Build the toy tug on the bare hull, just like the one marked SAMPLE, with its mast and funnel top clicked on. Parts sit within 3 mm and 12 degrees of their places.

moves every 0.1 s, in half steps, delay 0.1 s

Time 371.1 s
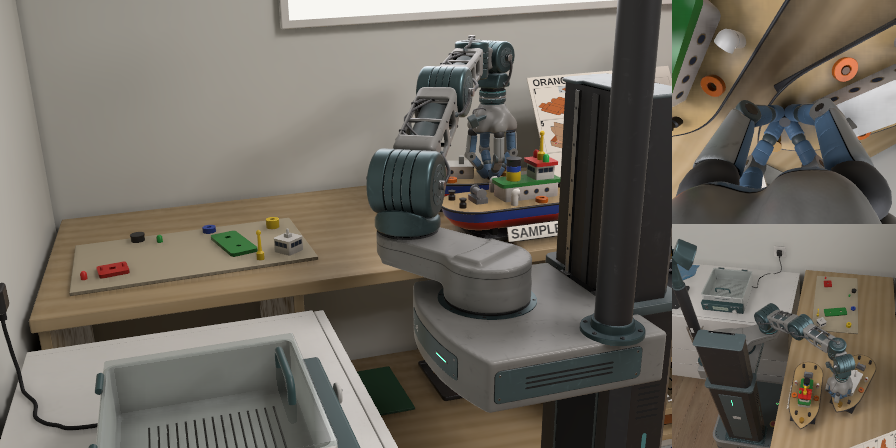C519 R584614672500600500486500599008t500487658i515500657m500514658r487500657e548557611

Rt500497500i503500500m500503500r497500500
Rt500495500i505500500m500505500r495500500
R500502500t500492499i508500499m500507499r492500499
Rt500493499i505500500r494500500
Rt500497499i501500500m500503499r497500500
hold
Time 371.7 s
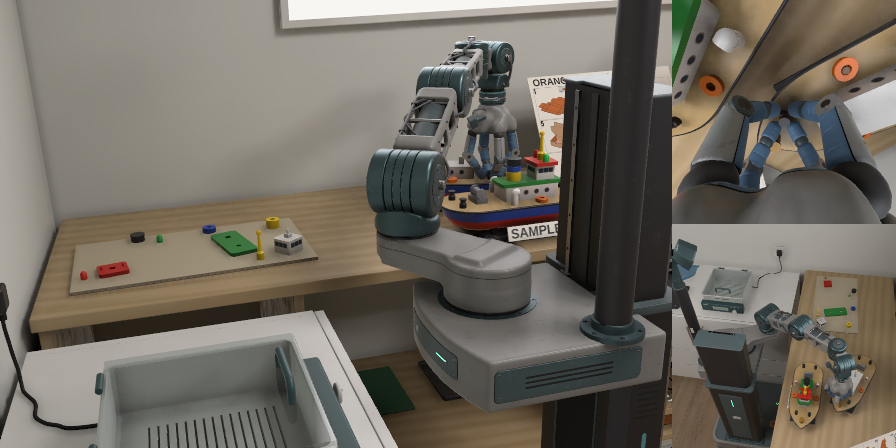C519 R584614672500600500486500599024t500478657i522500657m500521657r479500657e548557611

Rt500501500
hold
hold
R500488500
R498474499
R489456496500498500500
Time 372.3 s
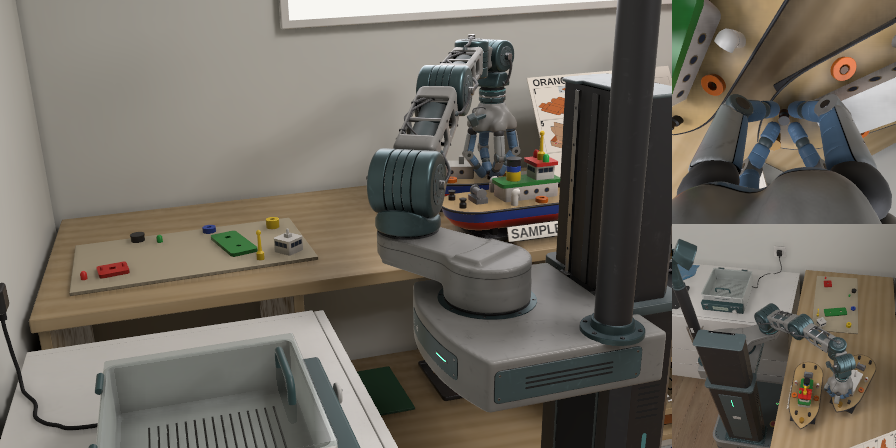C519 R584612672500600500486500599024t500479657i521500657m500521657r479500657e548556611

R471448491499494502500
R433454481499488502500
R397470471500480500500
R376484464500476500500
R374492463500474500500
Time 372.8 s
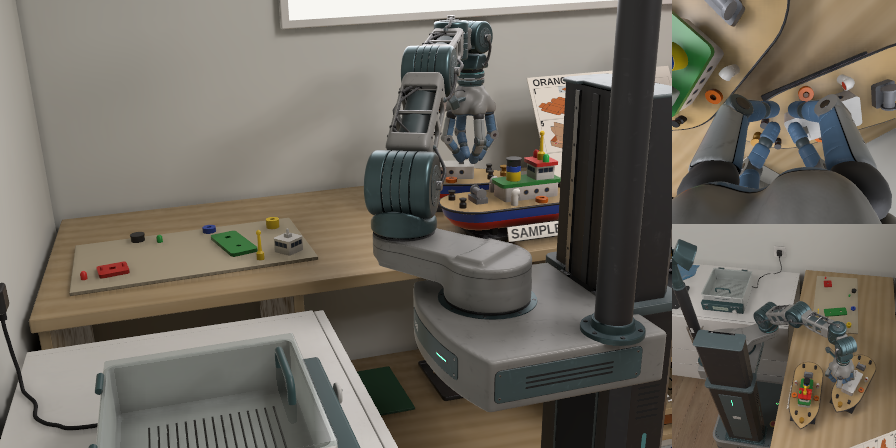C519 R567602667500600500475500597024t500479657i521500657m500522657r479500657e540546605

R378498464500474500500e420494454
R376502463498472499500
R375504465498472499500
R378506464498472499500
R378508464497470501500
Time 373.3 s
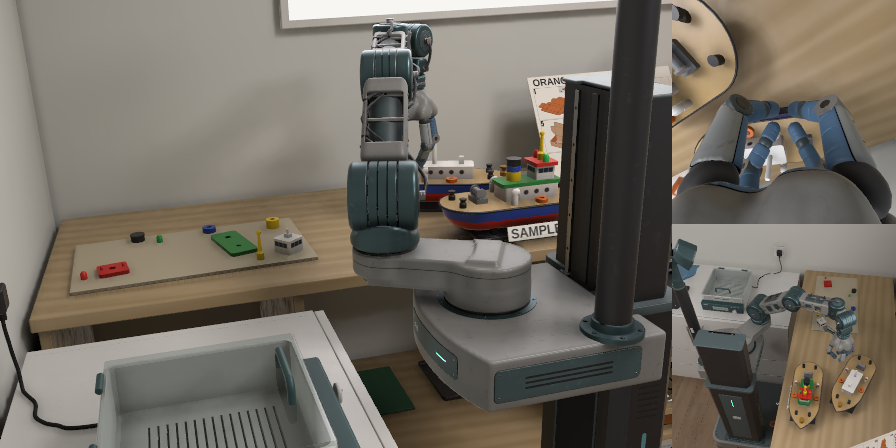C519 R534602658500600500451500587024t500479657i521500657m500522657r479500657e519545592

R376510464499470502500
R376510464500470500500
R376510464500470500500
R377510466500470500500
R377514466500470500500
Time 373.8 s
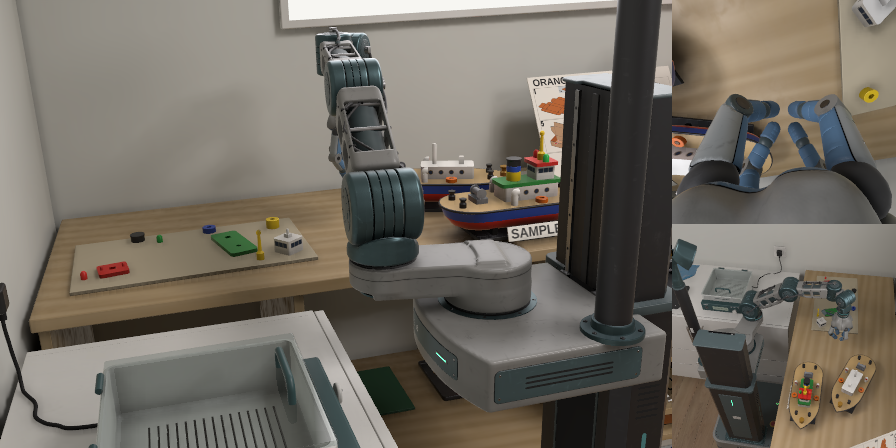C519 R501604648500600500429500570024t500479657i521500657m500522657r479500657e503548580

R378514464500470500500
R378514464499472502500
R378516464499472502500
R378518464500474500500
R378520464500474500500
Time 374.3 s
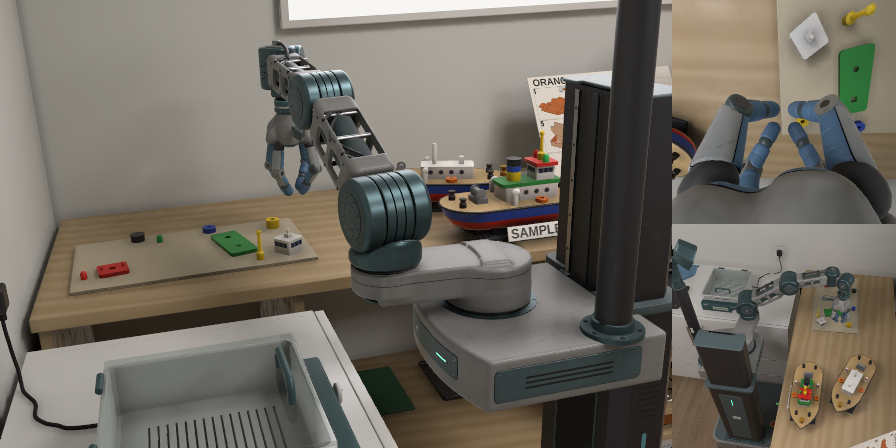C519 R464609637501600500412501547024t500479657i521500657m500522657r479500657e486552572

R383522467499476502500
R395524471501480503500
R409522475501484503500
R435522482500488500500
R460522489500492500500
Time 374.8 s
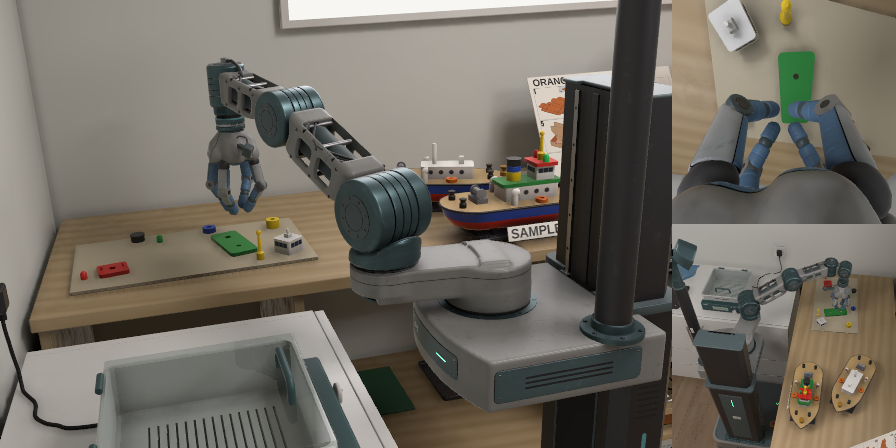C519 R440615630501600500405501532024t500479657i521500657m500522657r479500657e476557570

R481514497
hold
hold
hold
hold
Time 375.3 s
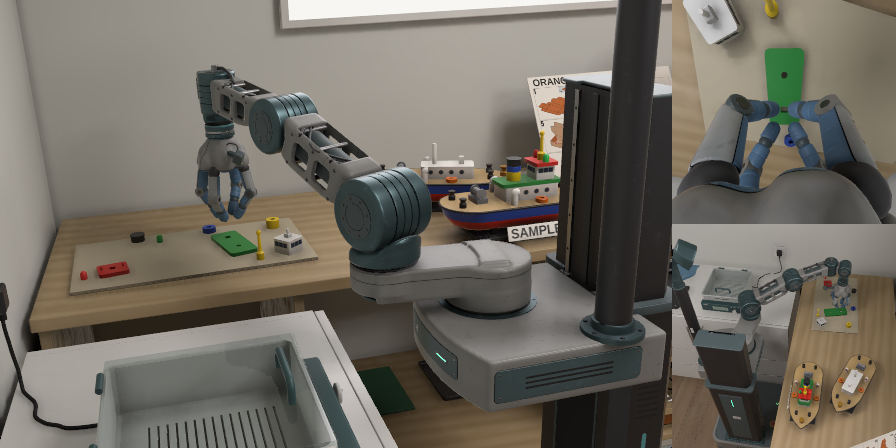C519 R436617629500600500404501529024t500479657i521500657m500522657r479500657e473560570

hold
R500502500t500488500i513500500m500512500r487500500
R500504500t500477500i525500500m500524500r475500500
R500504500t500476500i529500500m500528500r471500500
Rt500480500
Rm500511500
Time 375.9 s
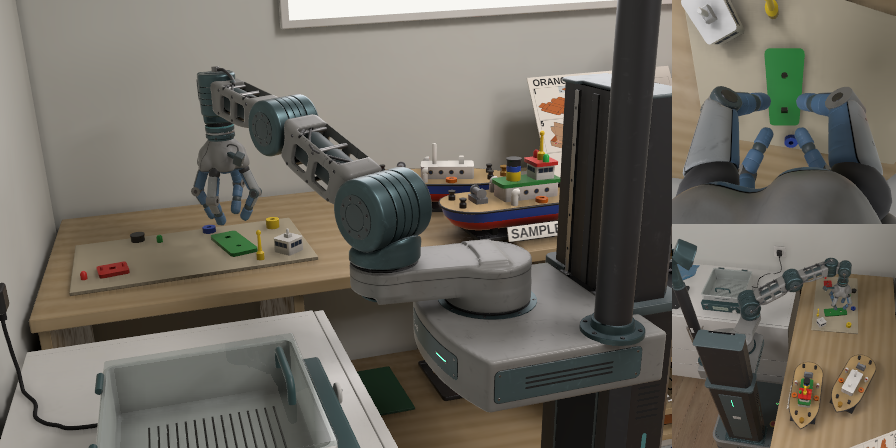C519 R436618629501600500404501529063t500459658i541500658m500540657r459500658e473561570

Rt500495500
hold
hold
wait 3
R500514500
R500528500
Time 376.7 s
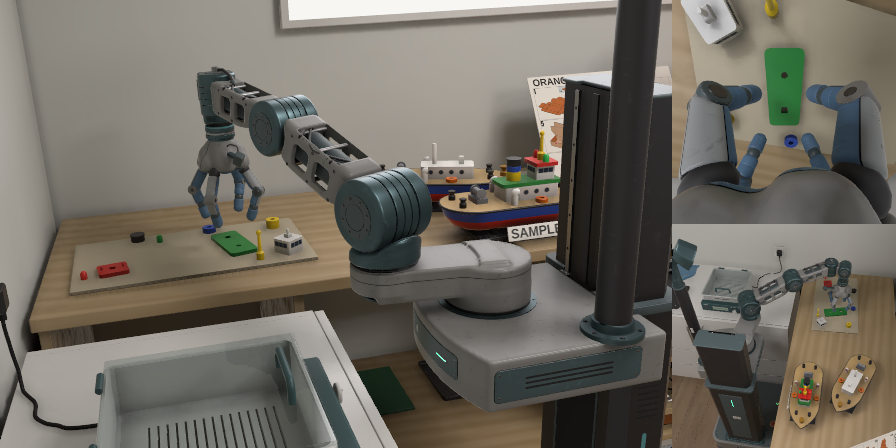C519 R436618629500600500404500529084t500449657i552500657m500551657r448500657e473561570

R498542499e486546501
R500546500e488552500
R498540499
R501528498
R502514501
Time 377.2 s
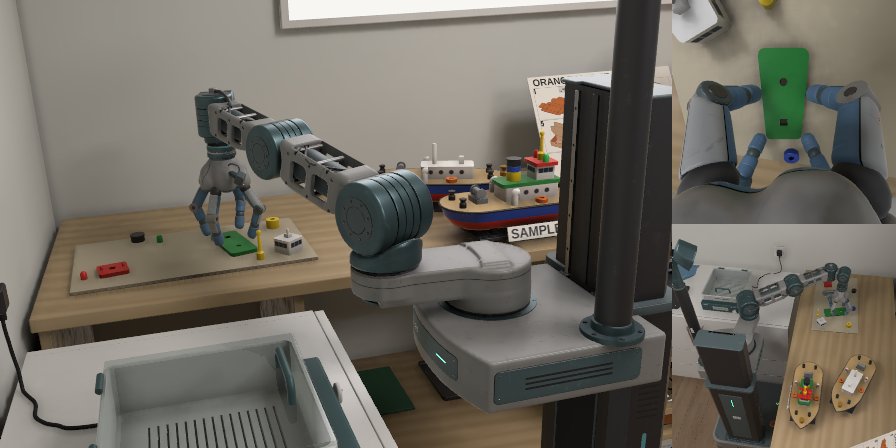C519 R436628629500600500404500529084t500449657i552500657m500551657r448500657e471571570

R502506501
hold
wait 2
Rt500512500i488500500m500488500r512500500
hold
R500502500t500511500i489500500m500489500r512500500
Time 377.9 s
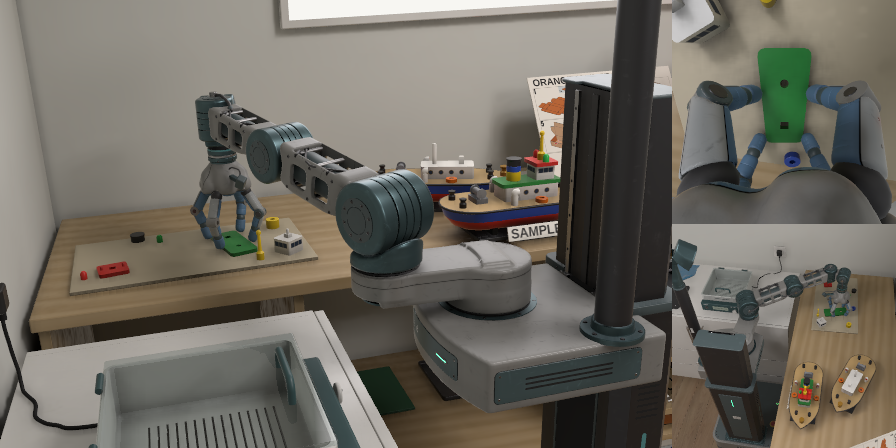C519 R436630629500600500404500529074t500454658i547500658m500547658r453500658e471573570

Rt500503499i496500499m500495499r504500499
R500504500t500506497i491500497m500490497r509500497
Rt500508497i487500496m500487496r512500496
hold
R500502500500500500500
hold
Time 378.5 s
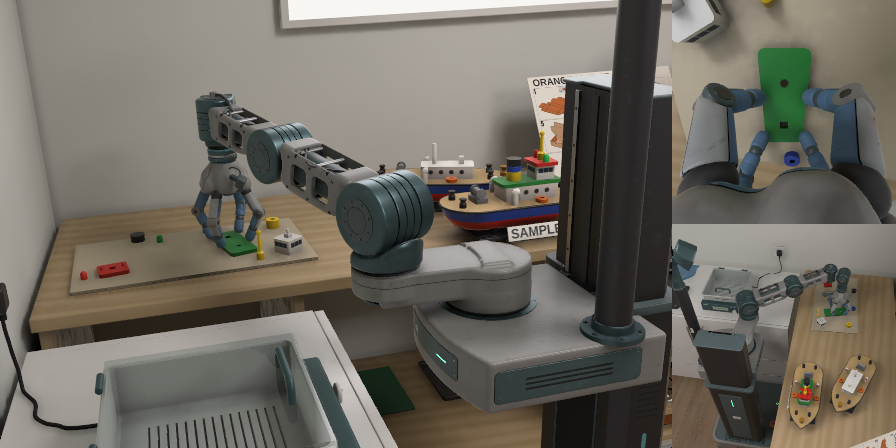C519 R436630629500600500404500529071t500456657i545500657m500545658r455500657e471573570

hold
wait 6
R508486502500502500500
R518470508500506500500
R545454518500516500500
R570448530500532500500
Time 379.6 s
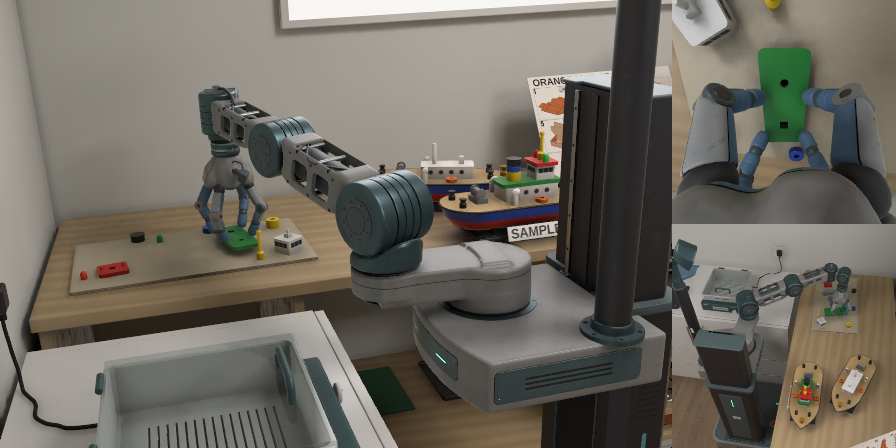C519 R439626630500600500405500533071t500456657i545500657m500545658r455500657e472570570

R591446539500552500500
R604446544500564500500
R610446545498566499500
R612448546498562499500
R612452546498554499500
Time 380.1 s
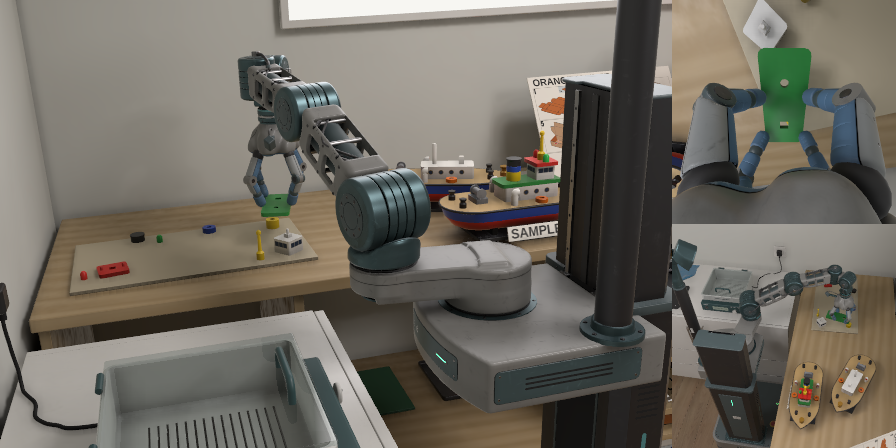C519 R465611641500600500434500575070t500456657i545500657m500545658r455500657e483557576

R614456547500546500500
R615456548501542498500
R615458548499540497500
R614460547498540499500
R615462548500540500500
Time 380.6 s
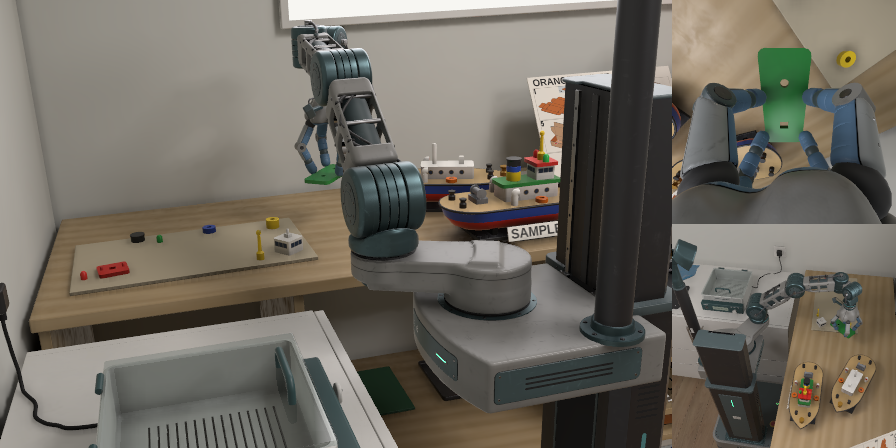C519 R495599654500600500470500595070t500456657i545500657m500545658r455500657e498544585

R616464546500540500500
R618466547500540500500
R619470550502546501500
R619472550502554501500
R610476545499564502500
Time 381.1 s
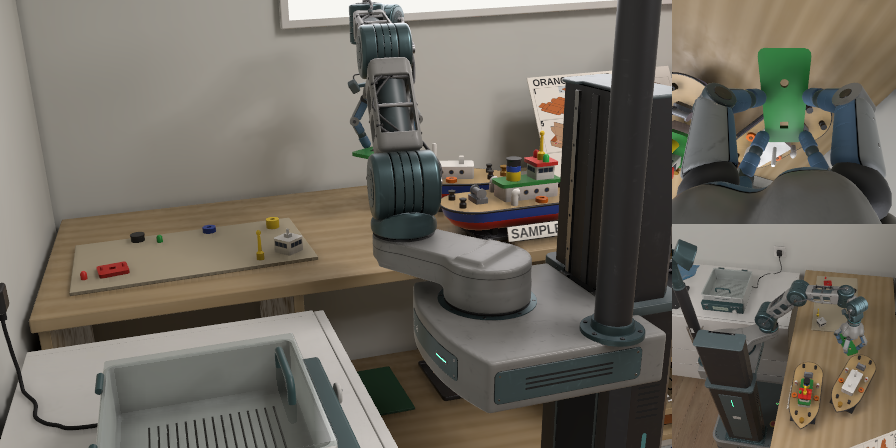C519 R527591667500600500511500599070t500456657i545500657m500545658r455500657e518535597

R604480544499570502500
R591486539502570501500
R580490533502568501500e591500525
R573494533502560501500e587508525
R581500536501546503500e573518529
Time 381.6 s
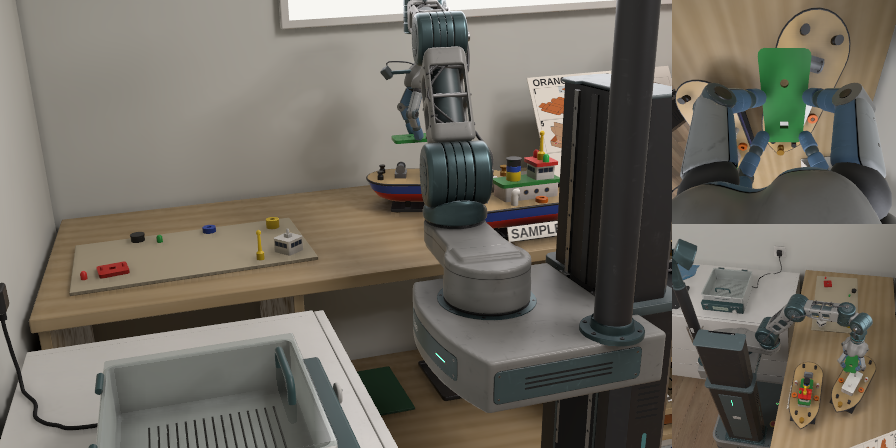C519 R551588676501600500567500574070t500456657i545500657m500545658r455500657e545531605

R568506533502528501500e550526534
R545514527500514500500e519522529
R524516515500506500500e498516520
R509508505
hold
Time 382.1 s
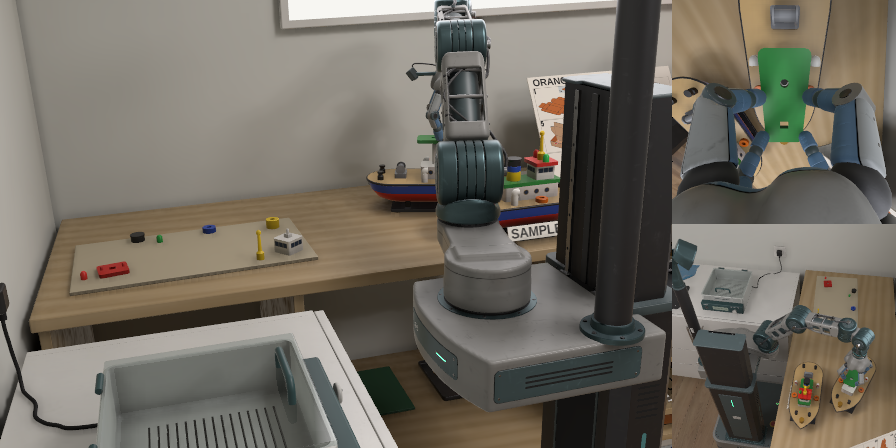C519 R564592682500600499580501560070t500456657i545500657m500545658r455500657e555536612

hold
hold
hold
hold
R500502500
R499504502
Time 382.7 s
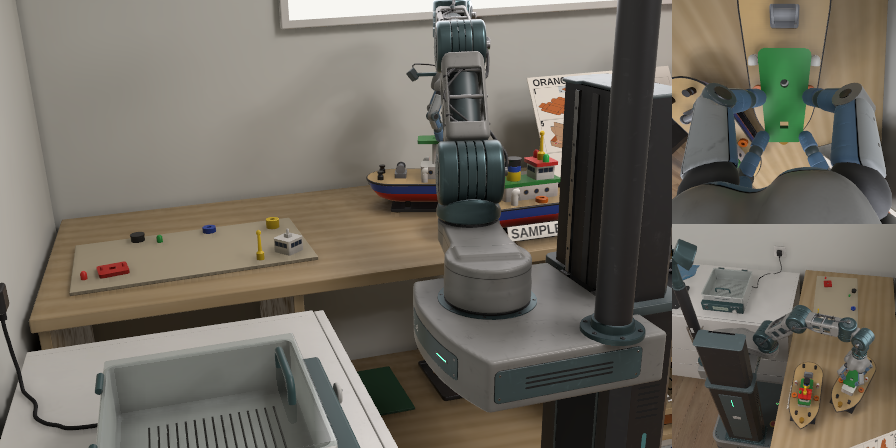C519 R564592682500600500580500560070t500456657i545500657m500545658r455500657e555536612

R499506502e486504504
R500506500e478506506
R499506497e478508506
R499510497e484506505
R499510497e486506504
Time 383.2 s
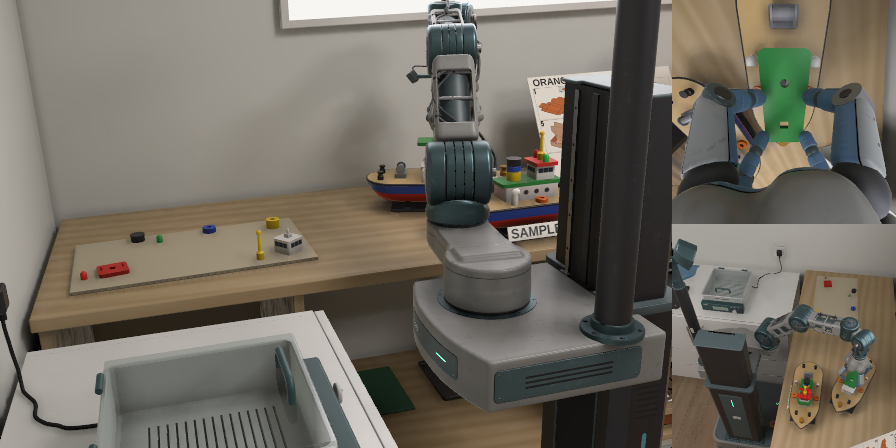C519 R564593683499600500580501560070t500456657i545500657m500545658r455500657e552537614

R499512497
hold
hold
hold
R498506499
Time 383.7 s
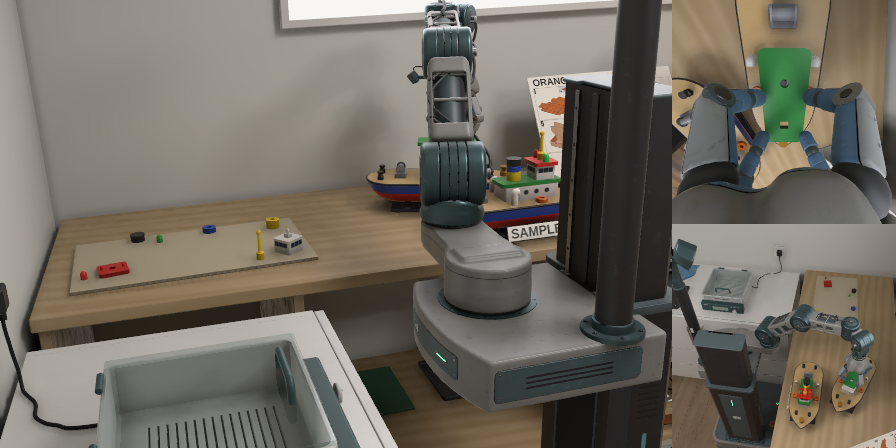C519 R564593683499600500580501560070t500456657i546500657m500545658r455500657e549539615

R498502499
R500498500
R501494498
R501494498
hold
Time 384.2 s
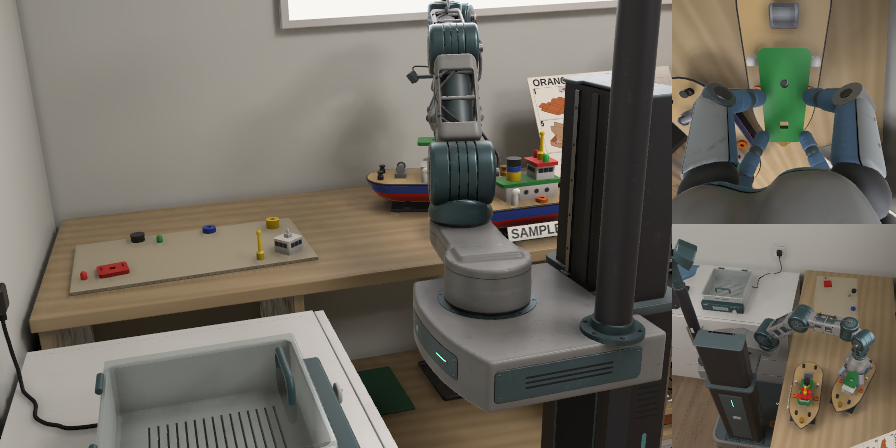C519 R564593682500600500580500560070t500456657i546500657m500545658r455500657e552537613

hold
hold
hold
R500500500
R499502502
R500506500
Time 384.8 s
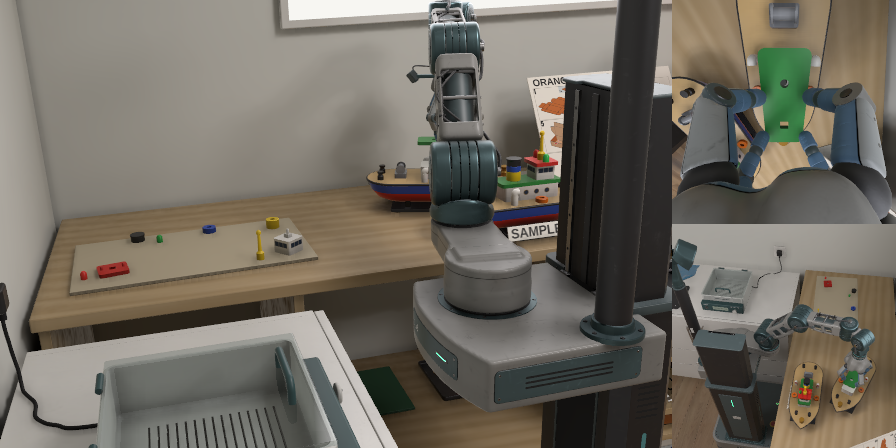C519 R564593683500600500580500560070t500456657i546500657m500545658r455500657e553537613

R500508500
R498508499
R498512499
hold
hold
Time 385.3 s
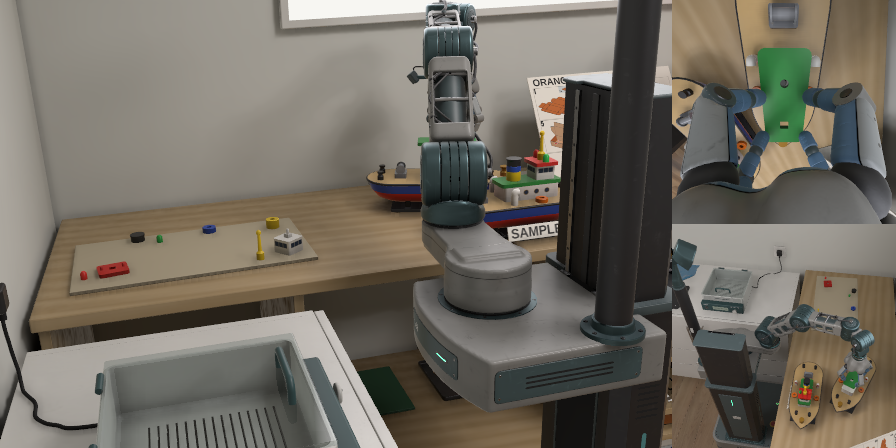C519 R564594683499600500580501560070t500456657i545500657m500545658r455500657e549539615

hold
R500506500
R500502500
R500498500
R499494497e519486490
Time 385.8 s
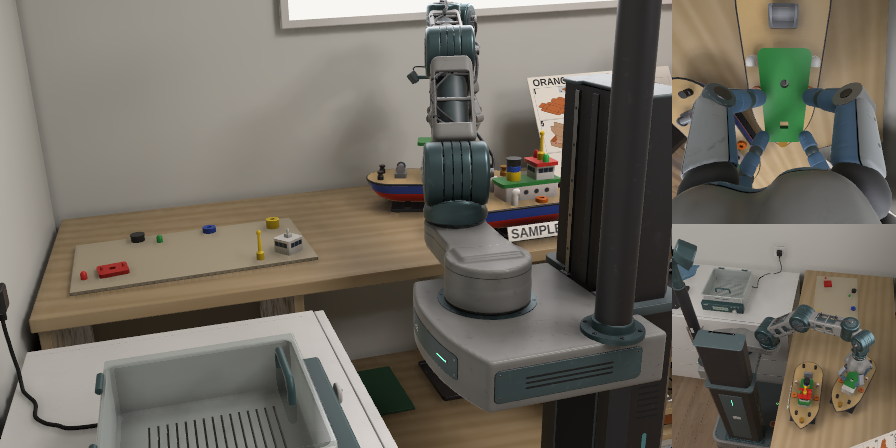C519 R564593683499600500580501560070t500456657i545500657m500545658r455500657e551538614

Re516490493
hold
hold
hold
hold
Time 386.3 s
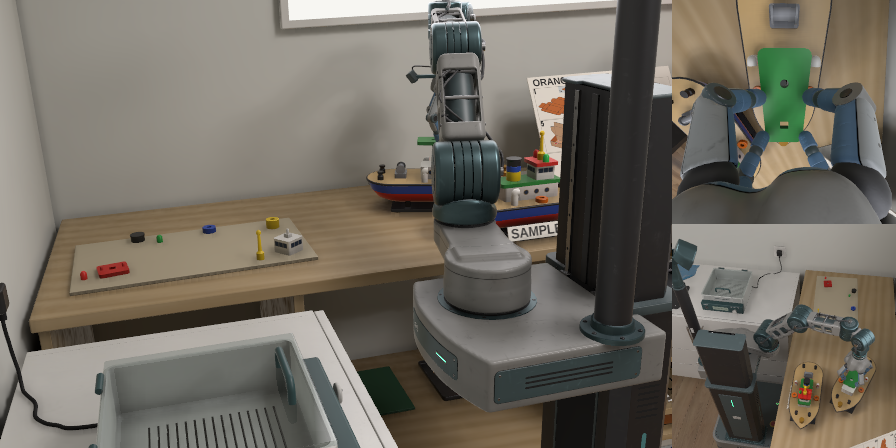C519 R564593682500600500580500560070t500456657i545500657m500545658r455500657e553537613

R500500500
R497502501
R497504501
R498508499
R498510499
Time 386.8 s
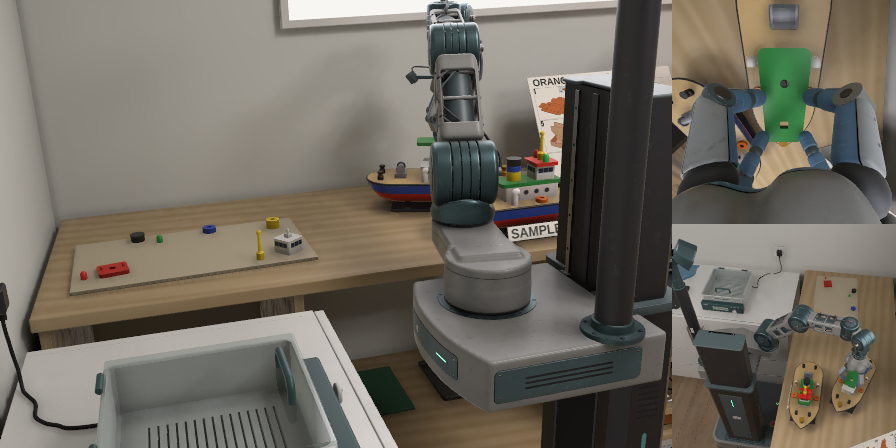C519 R564593683500600500580500560070t500456657i545500657m500545658r455500657e552537614

R498512499
hold
R498512499499500497500
hold
hold
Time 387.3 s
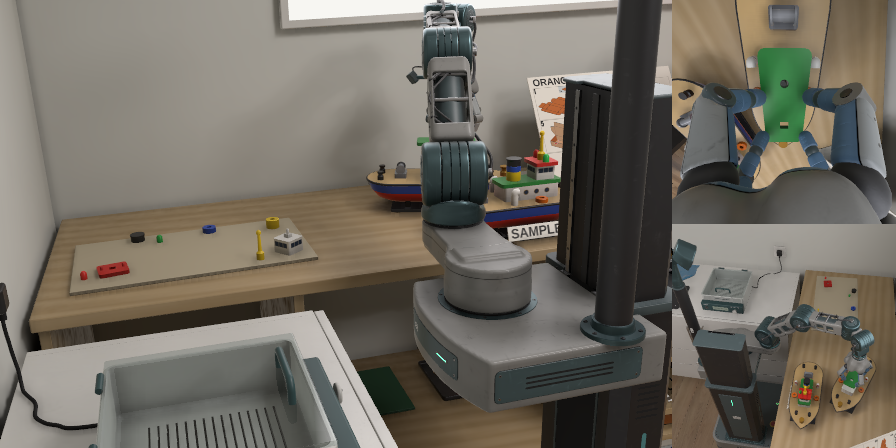C519 R564594683499600501580500560070t500456657i545500657m500545658r455500657e549539615

R500506500
R500502500
R500498500
R499494497e522486489
Re516490491
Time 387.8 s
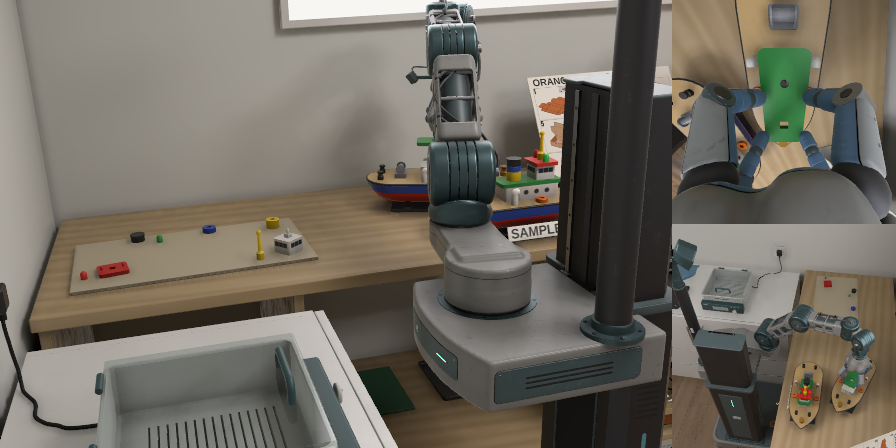C519 R564593683500600500580500560070t500456657i545500657m500545658r455500657e552537614

hold
hold
hold
R502498501
hold
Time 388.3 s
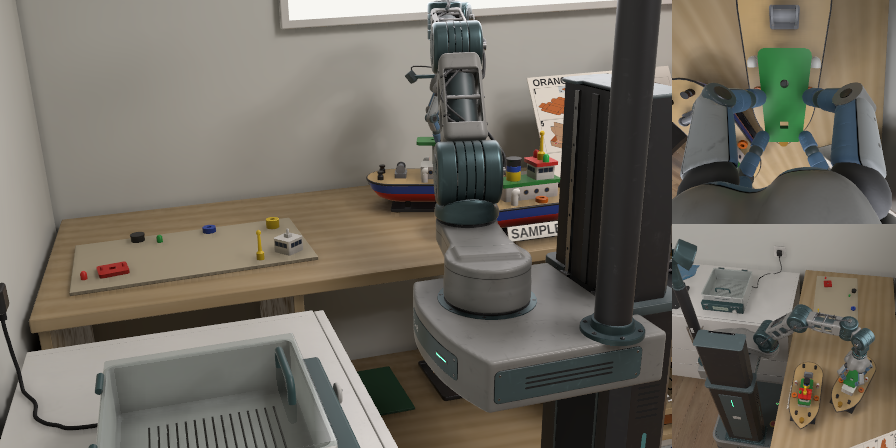C519 R564593682500600500580500560070t500456657i545500657m500545658r455500657e554536612

hold
hold
R503500499
R506502501
R506506501e489508508
R502508501e479510509
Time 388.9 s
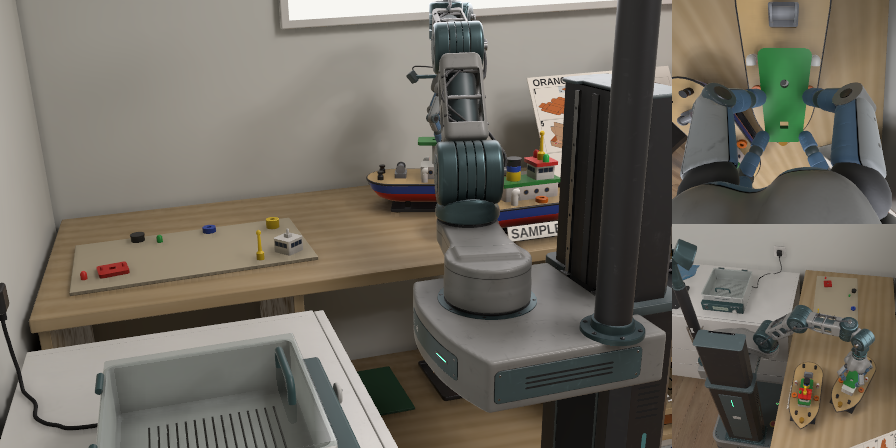C519 R565593683500600500580500560070t500456657i545500657m500545658r455500657e553537613

R496508500e480510507
R499510497e485506506
Re492504502
hold
hold
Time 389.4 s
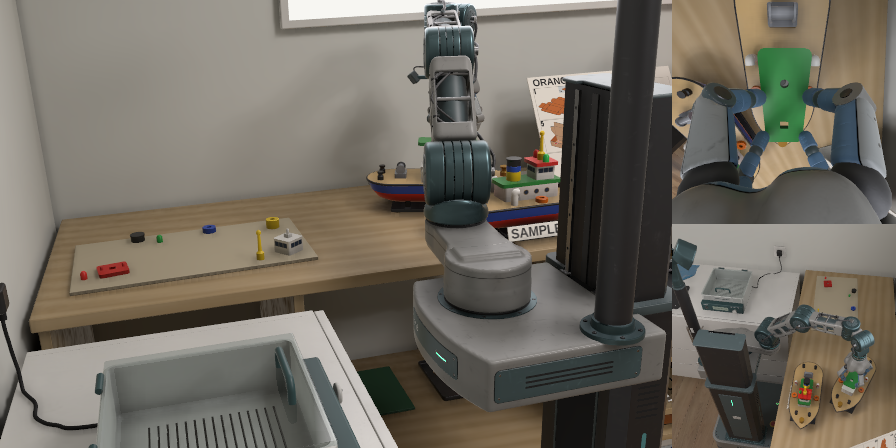C519 R565594683499600501580500560070t500456657i546500657m500545658r455500657e550539615

hold
R500506500
R500502500
R501498498
R501494498e518488487
Re516492493
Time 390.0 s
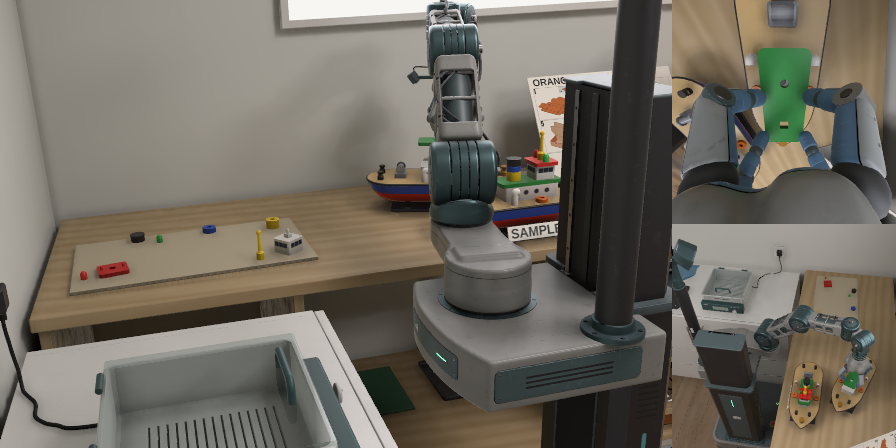C519 R565593683500600500580500560070t500456657i545500657m500545658r455500657e552537614

hold
hold
hold
hold
hold
hold
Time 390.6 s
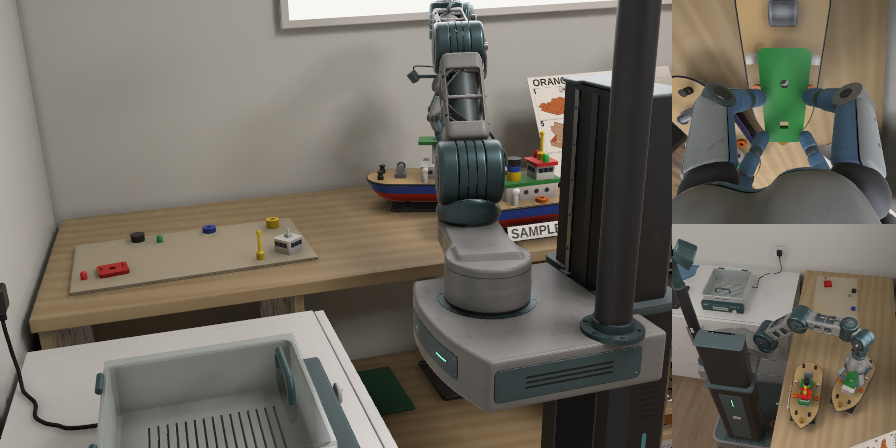C519 R565593683500600500580500560070t500456657i545500657m500545658r455500657e554536613

R497500496
R496502495
R497504496e482506504
R500508500e479510509
R498510499e482510508
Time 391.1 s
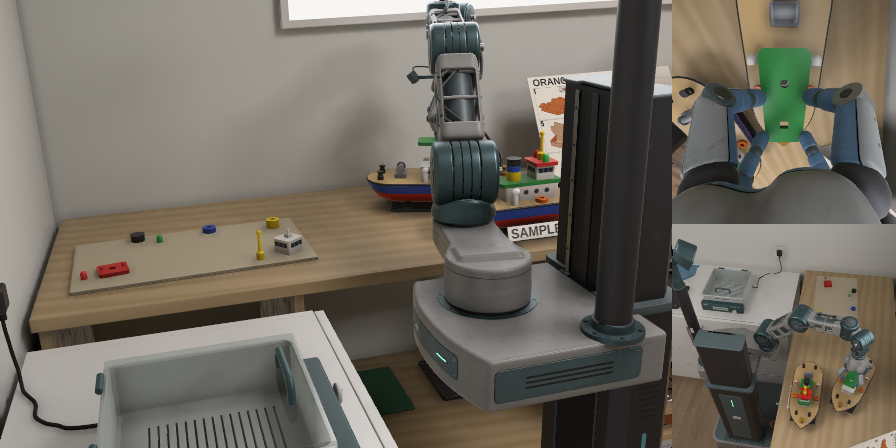C519 R564594682500600500580500560070t500456657i545500657m500545658r455500657e551538614

R501510498
hold
hold
R499500497
hold
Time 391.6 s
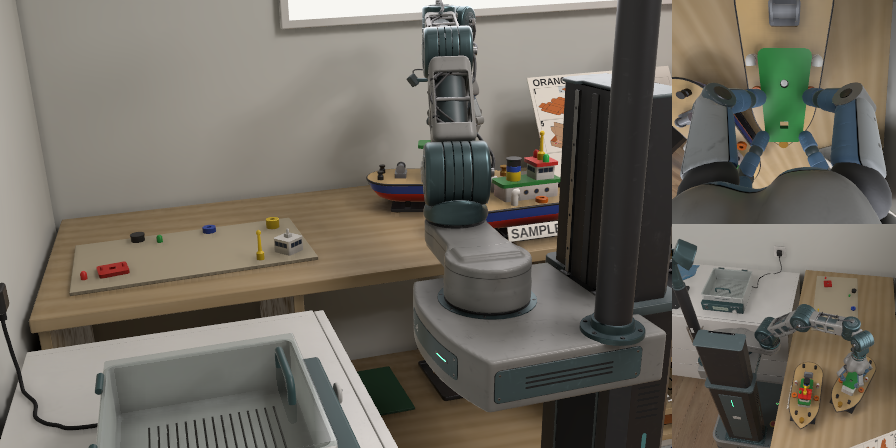C519 R564595682500600500580500560070t500456657i545500657m500545658r455500657e550538615

hold
R500510500
R502520501
R497526501
R499528497
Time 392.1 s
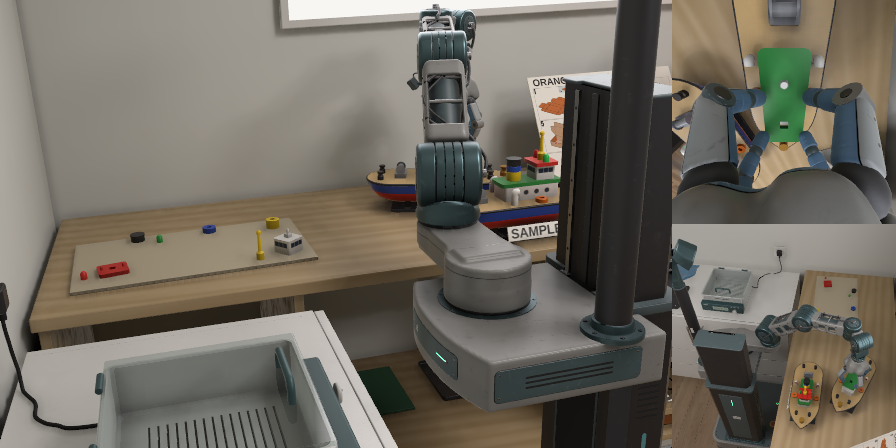C519 R564598682500600500580500560070t500456657i545500657m500545658r455500657e546542617

R501526498
R500520500
R501512498
hold
hold
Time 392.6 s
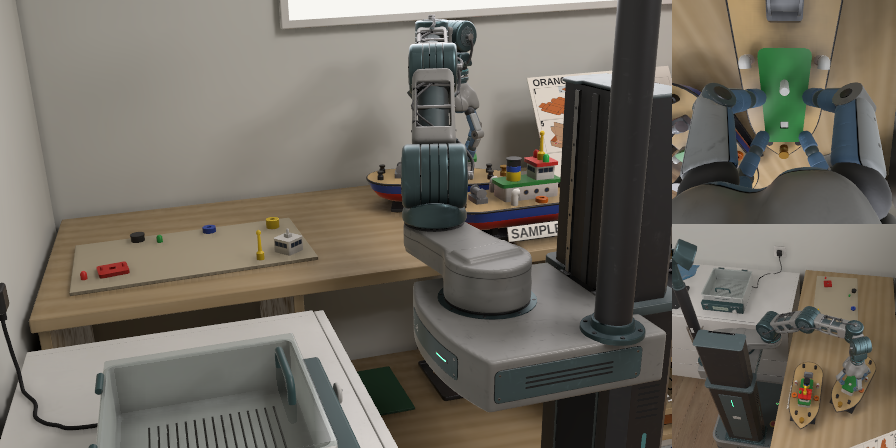C519 R564603682500600500580500560070t500456657i545500657m500545658r455500657e543546618

hold
R500506500
R500512500
R500514500
R500510500
